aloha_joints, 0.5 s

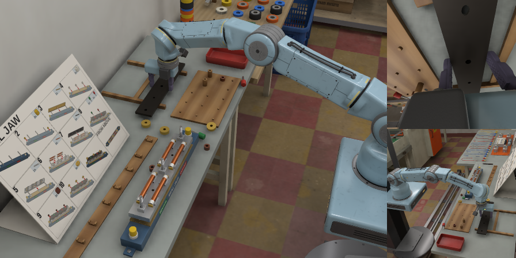R joints 14 70 9 38 -34 86 -124, 760 -140 26, 0 0 -100, 100 1 0, 57. Torso joints 505. Base. Camera 238 1088 1003, 25 -71 -66, -94 -33 0
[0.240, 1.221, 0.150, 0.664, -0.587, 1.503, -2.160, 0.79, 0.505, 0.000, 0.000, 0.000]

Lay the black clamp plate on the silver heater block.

[0.231, 1.170, 0.154, 0.742, -0.577, 1.469, -2.124, 0.64, 0.506, 0.000, 0.000, 0.000]
